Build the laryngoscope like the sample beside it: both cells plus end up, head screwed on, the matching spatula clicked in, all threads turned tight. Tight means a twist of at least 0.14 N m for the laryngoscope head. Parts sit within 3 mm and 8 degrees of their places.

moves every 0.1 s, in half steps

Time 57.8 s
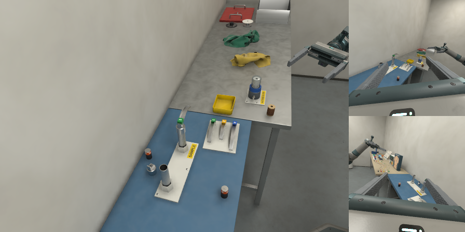C541 R608627445422507437437491577128e737650463 L548617293486507599594471516128e615674220

R502498500 L502498500
B503502505
B511507519
B521514536
B529520551
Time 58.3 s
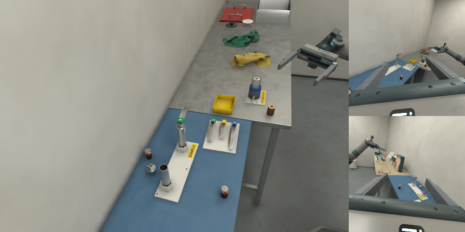C541 R594627439427507432432491572128e724650466 L546616283478508597593471523128e616674216

B534525560
B536526563
B534524559
B528520550
B520514536
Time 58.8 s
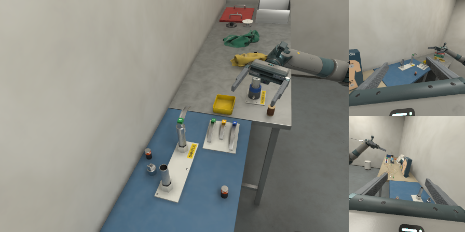C541 R550627412444507418418491556128e673650468 L536617250458507591586471542128e621674200

L511496502 B509507519
R509498504
hold
hold
hold
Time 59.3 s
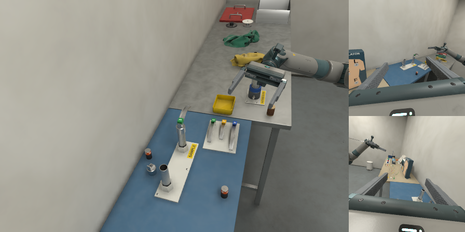C541 R549627411445507417417491554128e666650467 L538616248456507590585471544128e623674198

hold
hold
hold
hold
R474512493507504494460
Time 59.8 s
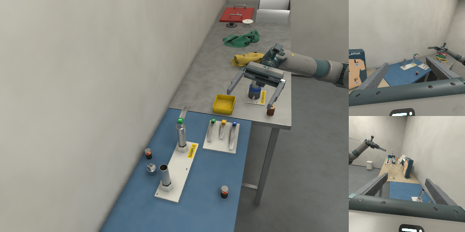C541 R548627410445507417417491555128e665650467 L537617248456507590585471544128e622674198

R444526485514508489460
R425550467519514484460
R425570453523516481478
R438582440524518479500
R452582437524516479500e427418552
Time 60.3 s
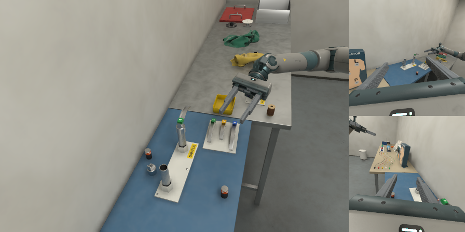C541 R532641401439528425421494562066e654636478 L537617248456507590585471544128e622674198

R464582438523516481500e425448532
R471582439521516481500e426502506
R475584438520516479500e426556479
R478592435520516477500
R479596431521518475500
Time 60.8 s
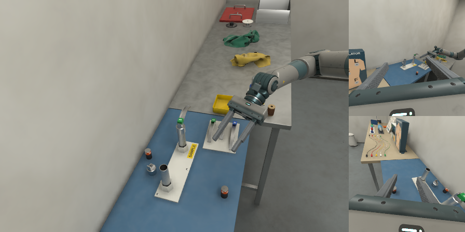C541 R525661388438548438428497570066e638639478 L537617248456508590585471544128e622674198

R483600430521518475500
R487602431521520473500
R496606435521518473500
R508602443519518473500
R520590459518514478500
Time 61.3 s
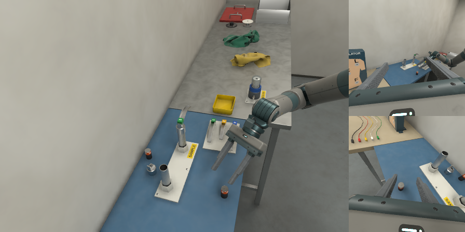C541 R524684373442568455438500579066e623666458 L537617248456508590585471544128e622674198

R523568475513510483500
R518538490508506490500 L502498502
hold
hold
hold
R500498500
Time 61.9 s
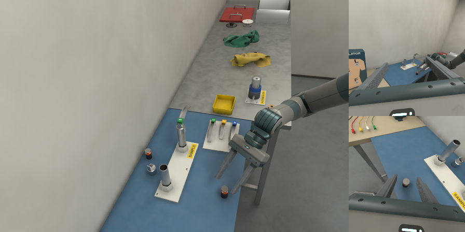C541 R526691371445574461441499581066e621671452 L537617248456507590585471544128e622674198

hold
R500500500
R500504500
R500508500
R500510500
R500510500
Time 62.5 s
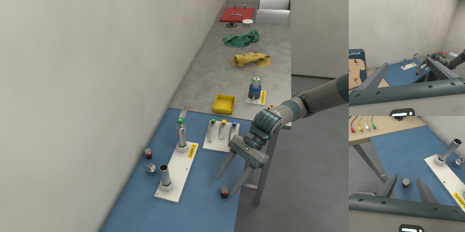C541 R526693371445574461441499581066e621672451 L537617248456507590585471544128e622674198

R502510498
R502510498
R500510498
R500512500
R500512500
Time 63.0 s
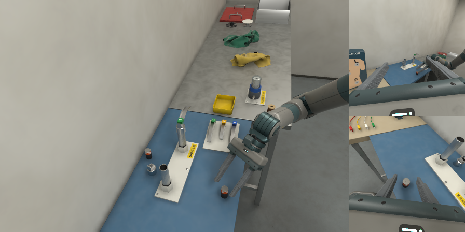C541 R525695370445574461441499581066e622673450 L537617248456507590585471544128e622674198

R500510498
R500510498
R500508498
hold
hold
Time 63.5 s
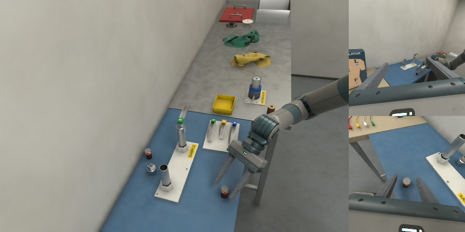C541 R525697370445574460441499581066e623673449 L537617248456507590585471544128e622674198

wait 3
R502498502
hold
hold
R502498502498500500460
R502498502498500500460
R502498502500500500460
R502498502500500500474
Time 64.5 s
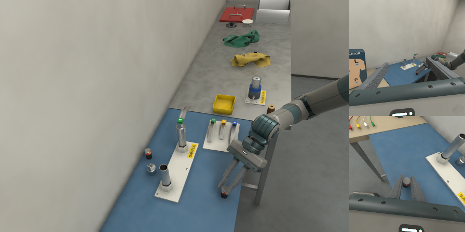C541 R525697370445574460441500581025e623673450 L537617248456507590585471544128e622674198

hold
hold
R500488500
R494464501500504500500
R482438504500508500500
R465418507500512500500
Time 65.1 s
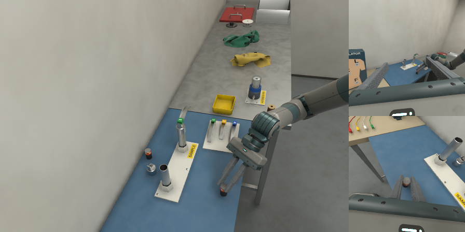C541 R524692370445574461443500582025e620673449 L537617248456507590585471544128e622674198

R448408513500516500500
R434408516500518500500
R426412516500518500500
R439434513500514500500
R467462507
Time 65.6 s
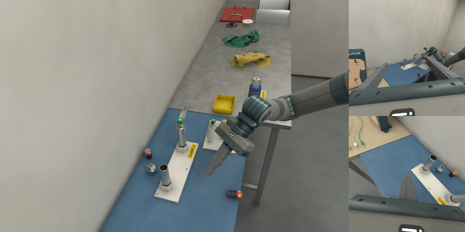C541 R511675373441574468452500588000e600670445 L537617248456507590585471544128e622674198

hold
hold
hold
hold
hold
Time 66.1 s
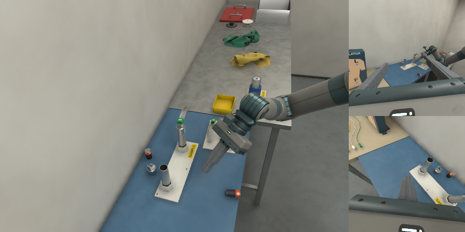C541 R508672374440574469454500589000e598669445 L537617248456507590585471544128e622674198

hold
hold
R516504497505482493540
R529510494511462483540
R540514494518446478540
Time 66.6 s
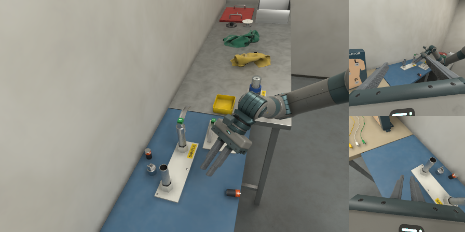C541 R510673373446577466446500584037e597667447 L537617248456507590585471544128e622674198

R545518492521440475521
R550520494526434476500
R552520495528432478500
R553520497533430481500
R551522497533428483500e431450494
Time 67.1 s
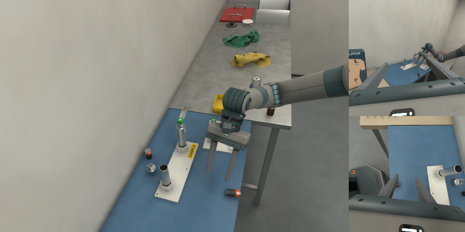C541 R520678371479591464412499548058e585655452 L537617248456507590585471544128e622674198

R549522500536428486500e427430501
R546520503537428490500e422410506
R542520505538430496500e425410502
R540522506537430500500e429414495
R538522506538430504500e432420488
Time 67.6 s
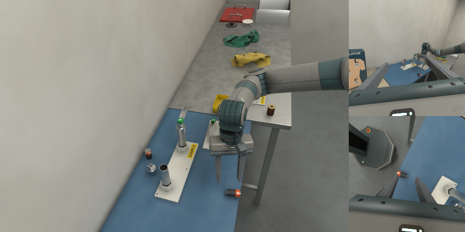C541 R530683371500599487400499494058e569638452 L537617248456507590585471544128e622674198

R534522507537430509500e435420481
R532522506535430513500e443438473
R529522504534430515500e448448468
R527524502532430518500e454458467
R523524501529430522500e464474467
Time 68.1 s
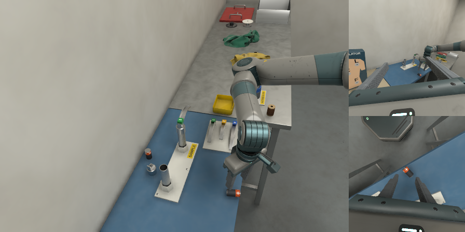C541 R536689372490599513418499443058e556625447 L537617248456507590585471544128e622674198

R518526500526430525500
R516526497522432528500e479492476
R511524496518436529500e479484480
R507524494514440528500e485484487
R505524495512444526500e498498498
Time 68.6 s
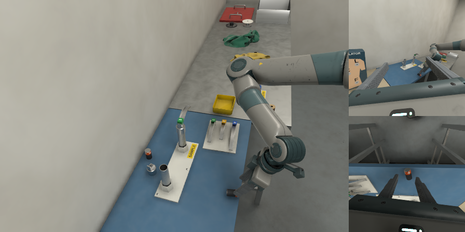C541 R539695371462591518457500410058e551622442 L537617248456507590585471544128e622674198

R503522495509450525500
R502514498506466517500
R502506500
hold
hold
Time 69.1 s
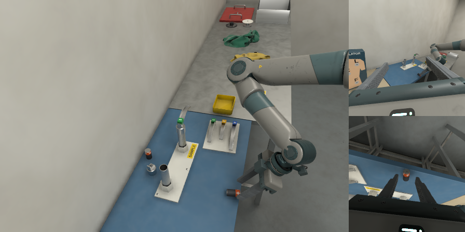C541 R539698370448585511480500402058e552623442 L537617248456507590585471544128e622674198

hold
R502502502
R500506502498500500500
R500510502498498500500
R501512504
R503514503500496500500
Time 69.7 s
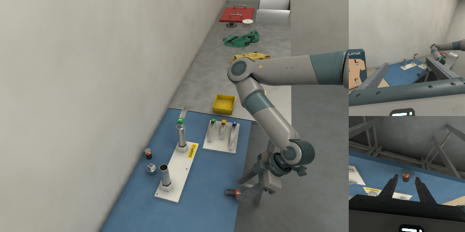C541 R539699370448585510480500402058e553623443 L537617248456507590585471544128e622674198

R503514503
R500512502
R500510502500498500500
R500512502
R502512502500496500500
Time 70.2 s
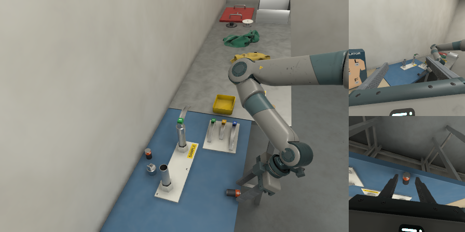C541 R539702371448585509482500402058e554624444 L537617248456507590585471544128e622674198

R502512502
R503512503
R501512504500498500500
R500514502
R502510502500498500500
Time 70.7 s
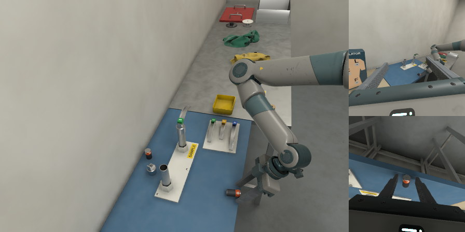C541 R539706371448585509484500401058e555626444 L537617248456507590585471544128e622674198

R502506502
hold
hold
hold
R500498502498500500460
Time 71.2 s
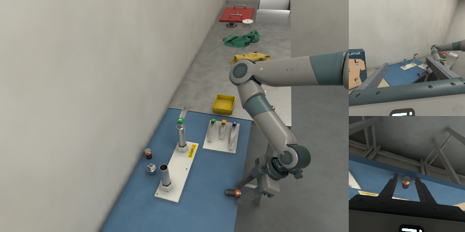C541 R539707371448585508485500401055e555626444 L537617248456507590585471544128e622674198

R502498502498500500460
R502498502500500500460
hold
R498490500499506496500
R492474502498518488500
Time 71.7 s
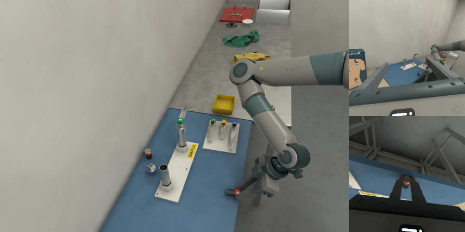C541 R539706371449586509483500402024e555626445 L537617248456507590585471544128e622674198

R485462505493536477500
R479456508491552467500
R473456508486562462500
R470454504480566461500
R468456503476568462500
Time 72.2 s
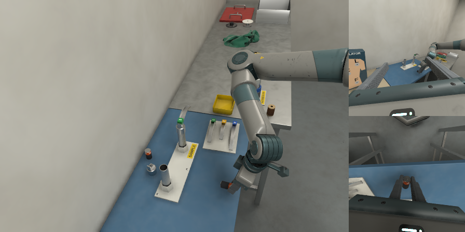C541 R533697372478597515444500417024e552617445 L537617247456507590585471544128e622674198

R466456503470568465500
R464458502467568468500
R461456500465568471500
R459456499462566475500
R457456499459566480500e538494545
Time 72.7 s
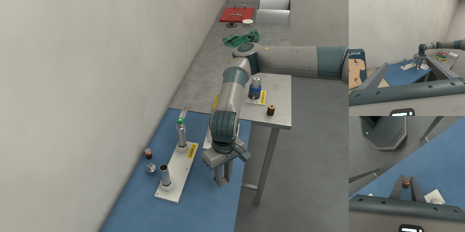C541 R524687372504600492410500457024e557614453 L537617248456507590585471544128e622674198

R454456497458568484500
R451454498457568489500
R449454499456568493500
R445452499455568499500
R443452502454568504500
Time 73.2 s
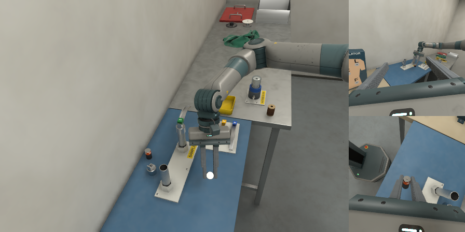C541 R512677372496591458400500509024e569615463 L537617248456507590585471544128e622674198

R441450502455568508500
R440450505456568513500
R438450507457568517500
R437448511460566523500
R439448513462564524500
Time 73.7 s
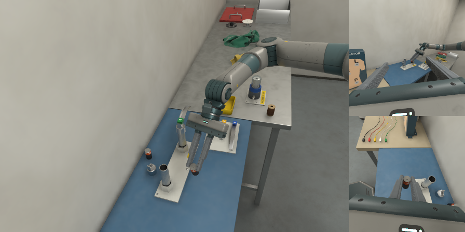C541 R498667374459571443418500558024e584619473 L537617248456507590585471544128e622674198

R450450515467562525500
R466452515471556527500
R483460514478544523500e540544504
R494474509
R499488504
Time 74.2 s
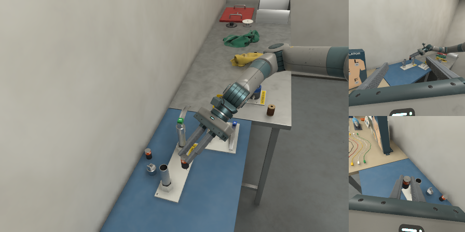C541 R492659377432554451442500581024e593627475 L537617248456507590585471544128e622674198

hold
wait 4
R504498499
hold
R504498499
hold
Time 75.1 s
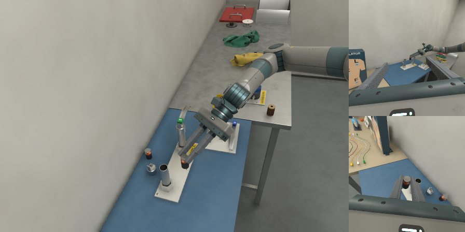C541 R492659377431553451442500582024e593627475 L537617248456507590585471544128e622674198

hold
R482500504
R463504508
R440506515
R428508517
R424510518
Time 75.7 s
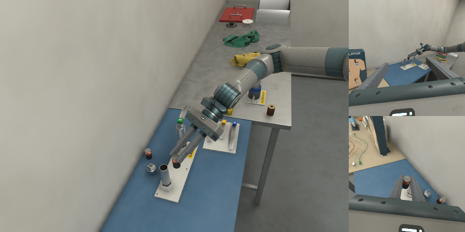C541 R483660379431553451442500581024e589627472 L537617248456507590585471544128e622674198

R430514517500502502500e463498479
R452518512
R475518507
hold
R502504502
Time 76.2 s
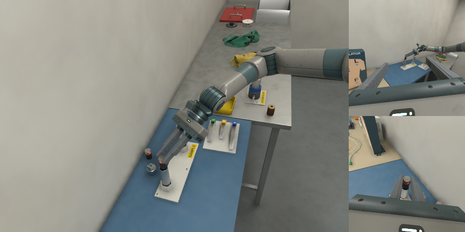C541 R472664382431553451442500582024e584627470 L537617248456507590585471544128e622674198

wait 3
R502498500
hold
R502502500
R502508500
R502510500
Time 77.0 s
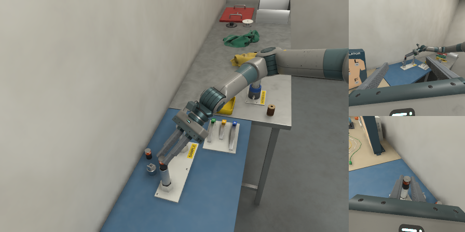C541 R472665382431553451442500582024e584628469 L537617248456507590585471544128e622674198

R502512500
R502512502
R502512502
R502512502
R502510500
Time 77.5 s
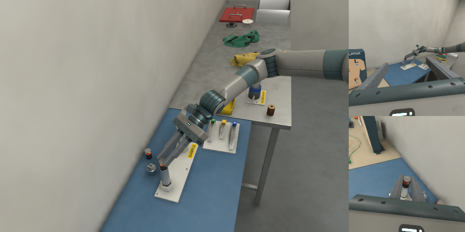C541 R472668382430553451442500582024e585630469 L537617248456507590585471544128e622674198

R502510500
R502510500
R502512502
R502512502
R502512502
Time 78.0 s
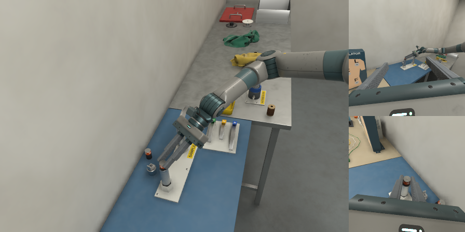C541 R472671382431553451442500582024e585631468 L537617248456507590585471544128e622674198

R502510500
hold
R504502499
hold
hold
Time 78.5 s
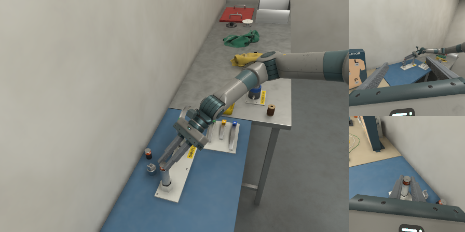C541 R472673381431553451442500582024e585632468 L537617248456507590585471544128e622674198

hold
hold
hold
R500496502
hold
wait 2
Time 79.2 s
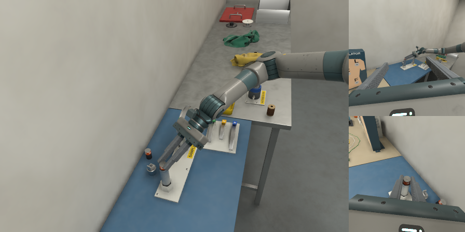C541 R472673382431553451442500582024e585632468 L537617248456507590585471544128e622674198

R501472504500506498524
R496448511501514496500
R479446535505534493500e481496490
R462464561506554489500e470510476
R448486583505570487500e461522461
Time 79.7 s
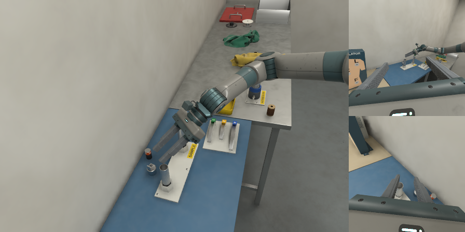C541 R468665389425558469462501593048e583631467 L537617248456507590585471544128e622674198

R445500589505576485500
R448512593505578483500
R452518592502578481500
R456524589500578482500
R459532584498578482500
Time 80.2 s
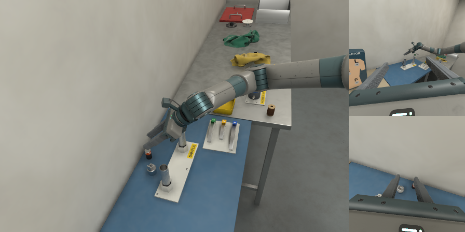C541 R457668409429569514520501598048e571636455 L537617248456507590585471544128e622674198

R464544579496578482500e428506419
R470554572494576483500e427486426
R481570553495566487500e438476440
R491584535496552491500e451476451
R499586516497532495500e467480468
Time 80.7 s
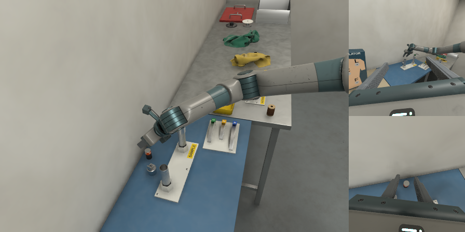C541 R452683421451576542565500576048e557634441 L537617248456507590585471544128e622674198

R502574510e481482486
R503546503e491486496
hold
hold
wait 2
R500500502
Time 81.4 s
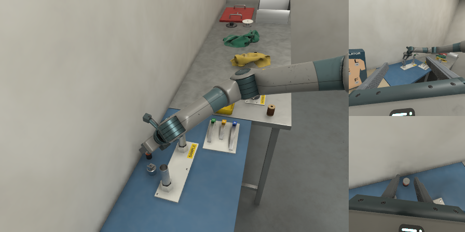C541 R452691422453577543567500574048e554632440 L537617248456507590585471544128e623674198

R500504502
R500508502
R500510502
R498510502
R499510504
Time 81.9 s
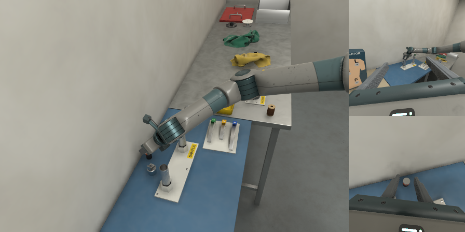C541 R451693422453577543567500574048e555633439 L537617248456507590585471544128e623674198

R499510504
R501510504
R501510504
R501510504
R501510504
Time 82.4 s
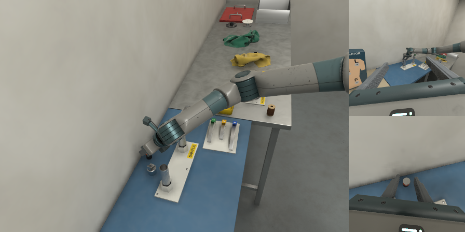C541 R451696423453577543567500574048e555634439 L537617248456507590585471544128e623674198

R499510504
R501508504
R500504502
hold
hold
